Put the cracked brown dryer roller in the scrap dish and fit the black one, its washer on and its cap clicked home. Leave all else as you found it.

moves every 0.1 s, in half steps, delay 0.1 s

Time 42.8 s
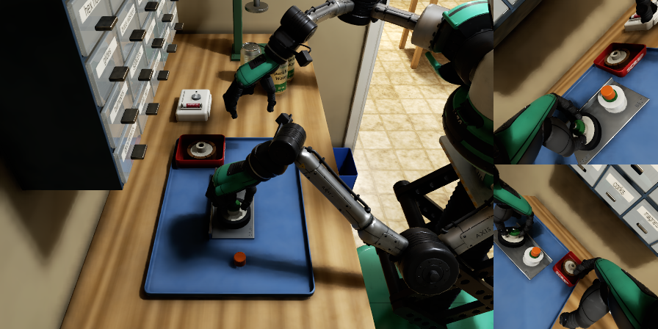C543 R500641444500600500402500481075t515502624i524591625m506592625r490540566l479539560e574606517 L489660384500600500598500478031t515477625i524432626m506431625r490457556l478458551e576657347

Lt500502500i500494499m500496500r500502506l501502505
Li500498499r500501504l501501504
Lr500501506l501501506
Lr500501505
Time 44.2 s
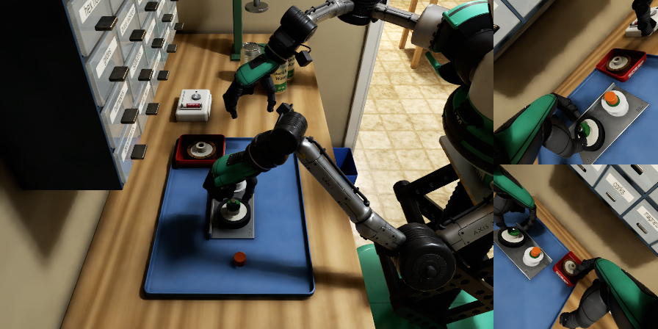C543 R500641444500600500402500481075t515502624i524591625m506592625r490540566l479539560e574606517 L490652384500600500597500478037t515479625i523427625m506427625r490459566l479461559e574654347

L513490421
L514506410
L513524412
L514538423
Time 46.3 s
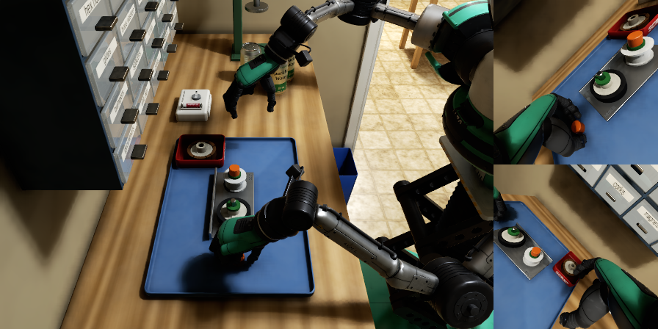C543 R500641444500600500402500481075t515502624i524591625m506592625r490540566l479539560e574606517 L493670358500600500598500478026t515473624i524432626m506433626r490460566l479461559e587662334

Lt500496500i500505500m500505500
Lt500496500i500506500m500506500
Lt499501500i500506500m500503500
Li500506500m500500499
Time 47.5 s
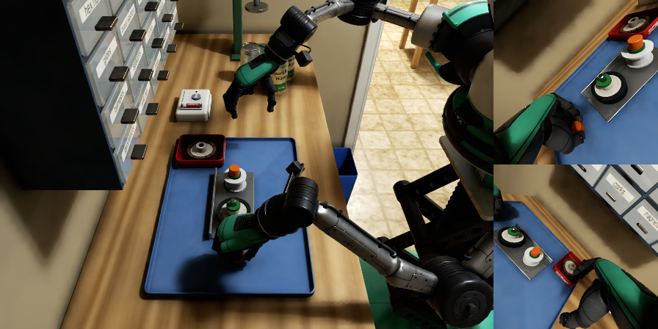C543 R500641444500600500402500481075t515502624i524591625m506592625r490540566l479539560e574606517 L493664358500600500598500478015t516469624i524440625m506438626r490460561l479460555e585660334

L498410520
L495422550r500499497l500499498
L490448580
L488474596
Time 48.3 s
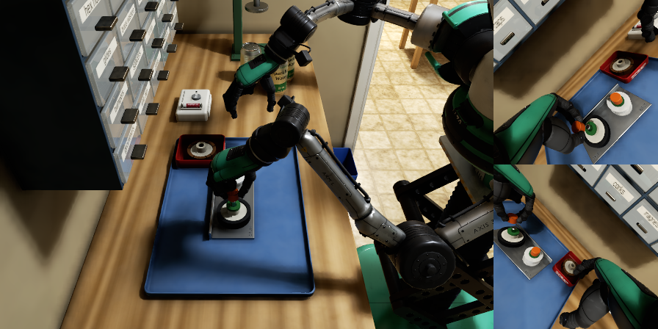C543 R500641444500600500402500481075t515502624i524591625m506592625r490540566l479539560e574606517 L489651384500600500597500478015t516469624i524440625m505439626r490458557l478458551e573652347

hold
hold
hold
L502504499
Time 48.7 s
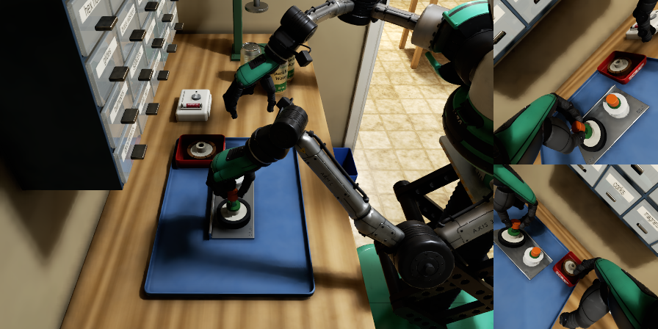C543 R500641444500600500402500481075t515502624i524591625m506592625r490540566l479539560e574606517 L489651385500600500597500478015t516469624i524441625m506439625r490457556l478458551e573653348

L501510497
L499514498
L500514500
L500514500
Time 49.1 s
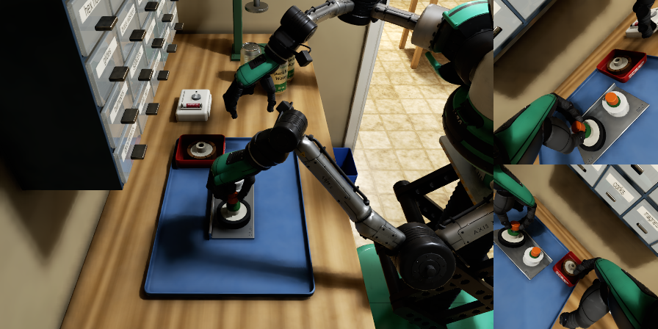C543 R500641444500600500402500481075t515502624i524591625m506592625r490540566l479539560e574606517 L489654385500600500597500478015t516469624i524441625m506439625r490457556l478458551e574654347

L500514500
L502518499
L500520500
L500520500
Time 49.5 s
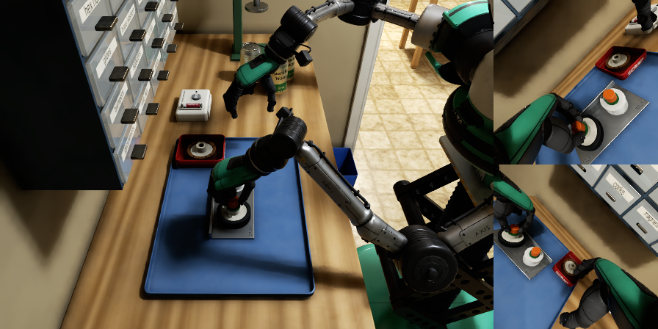C543 R500641444500600500402500481075t515502624i524591625m506592625r490540566l479539560e574606517 L489657385499600500598501478014t516469624i524441625m506439625r490457556l478458551e575656347

L500528500t500479493i498509497m500511496
L500526500t501476491i498511496m500512495
Lt502474490i498512495m500513495
hold
hold
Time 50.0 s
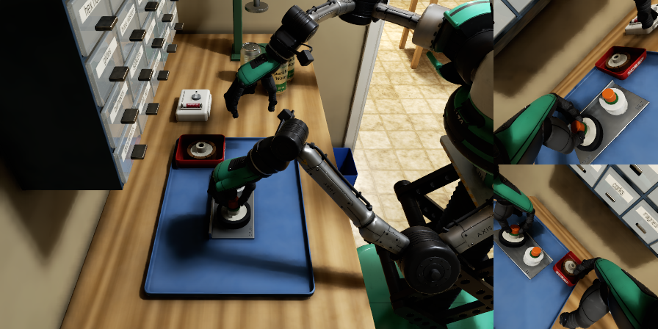C543 R500641444500600500402500481075t515502624i524591625m506592625r490540566l479539560e574606517 L489658385498600501598502478014t515469624i524441625m506439625r490457556l478458551e576657347

L500508500
L500494500
L498492501
hold
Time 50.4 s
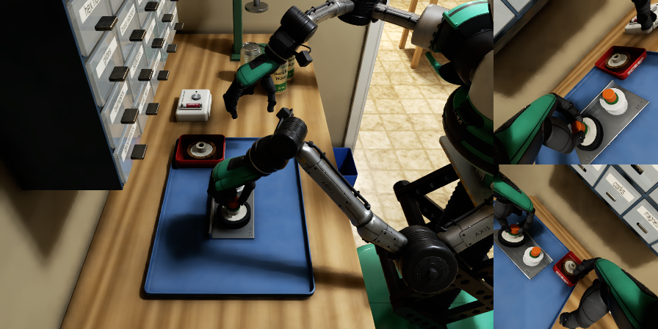C543 R499642444500600500402500481075t515502624i524591625m506592625r490540566l479539560e573606517 L489657385500600500598500478014t516469624i524441625m506439625r490457556l478458551e575656347

Lt502476491i498511496m500512495
Lt502474490i498512496m500513494
Lt501480493i498509497m500510496
Lt500493498i499503499m500504499
Lt500501500i500499500m499500500
Lt500501500i500499500m499499500
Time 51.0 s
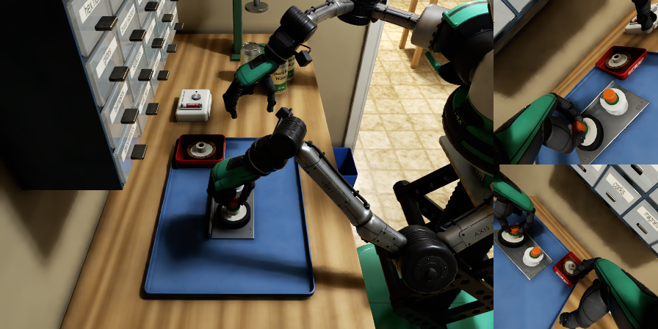C543 R500641444500600500402500481075t515502624i524591625m506592625r490540566l479539560e574606517 L489657385500600500598500478017t516471624i524440625m506438626r490457556l478458551e575656347

Lt500501500i500498500m500498500
L502498499t500501500i500498500m500497500
Lt500505500i500493500m500494500r500501501l500501501
Li500492500m500494499r500503503l500501504
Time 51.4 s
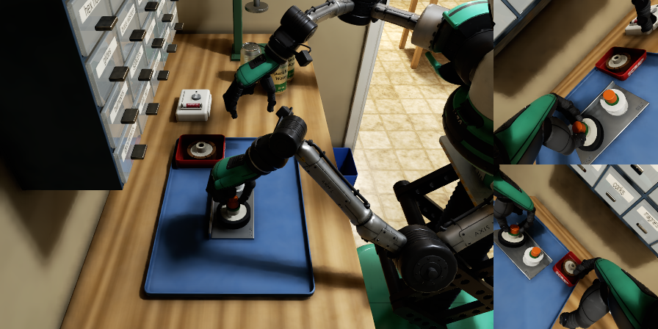C543 R500641444500600500402500481075t515502624i524591625m506592625r490540566l479539560e574606517 L489656385500600500597500478023t516473624i524437625m506434626r490458556l478459551e575655347

Li499494500r500502506l500501503
Lt499501500l501501506
L500498500t499501500i500498500m501498500r500500503l501501504
L500490500t500507500i500492500m501493500r500500502l501501504
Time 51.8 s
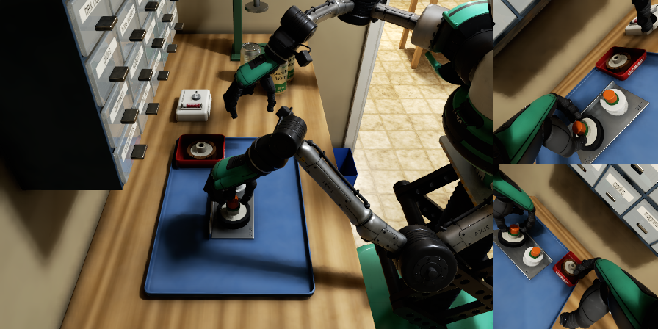C543 R500641444500600500402500481075t515502624i524591625m506592625r490540566l479539560e574606517 L489656385500600500598500478032t515477624i524430625m506430625r490460562l479460557e575655347

L501482502t500512500i500487500m500488500r500500502
L502476499t500512500i500488500m500488500r500500502
L502470499t500508500r500500502
L504452494i500497500r500500502
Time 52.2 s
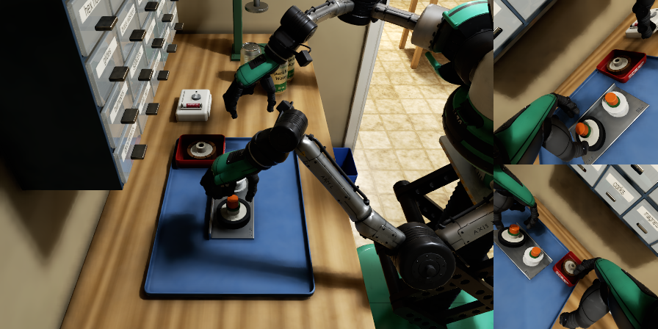C543 R500641444500600500402500481075t515502624i524591625m506592625r490540566l479539560e574606517 L489651385500600500597500478057t515489625i524417625m506416625r490460565l479461559e573653348

L511438485
L524436469
L535440453
L539446443
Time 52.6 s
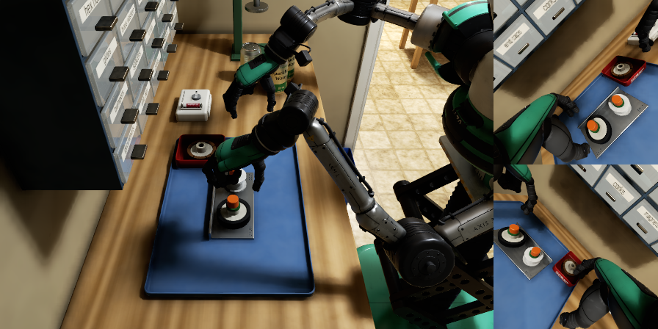C543 R500641444500600500402500481075t515502624i524591625m506592625r490540566l479539560e574606517 L494638378500600500598501478060t515491625i524416625m506416625r490460566l479461559e571648345

L540454440
L534466451
L527476465
L514488481
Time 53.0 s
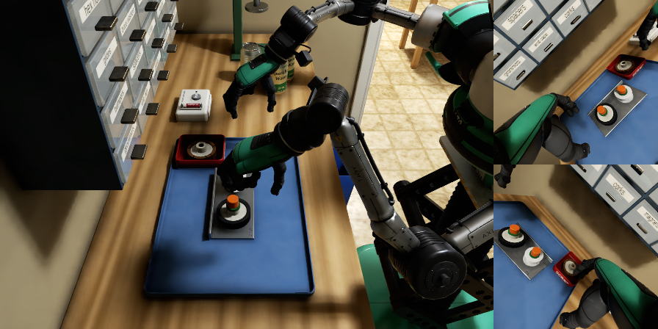C543 R500641444500600500402500481075t515502624i524591625m506592625r490540566l479539560e574606517 L501630368499600501597501478060t515491625i524416625m506416625r490460566l479461559e572647339

L504496494e500494489
hold
hold
hold
